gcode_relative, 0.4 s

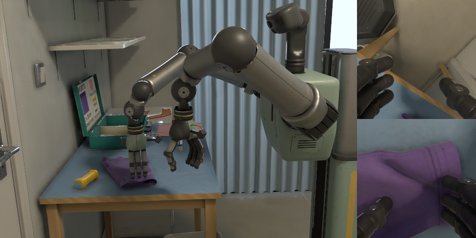R 602 -95 829, -1 0 -100, -16 99 0, 57, tips 0 -38 146, 23 37 147, 0 37 147, -23 37 147. L 432 129 932, 3 0 -100, 82 57 3, 54, tips 0 37 145, 23 -35 147, 0 -35 147, -23 -35 147. Base. Camera 439 1238 1352, 0 -97 -24, -100 0 -3

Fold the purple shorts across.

T1 G91 G1 X0.2 Y-1.0 Z-18.2 A0.0 B0.0 C0.0 S57.6
T2 G91 G1 X0.0 Y0.0 Z0.0 A0.0 B0.0 C0.0 S53.4
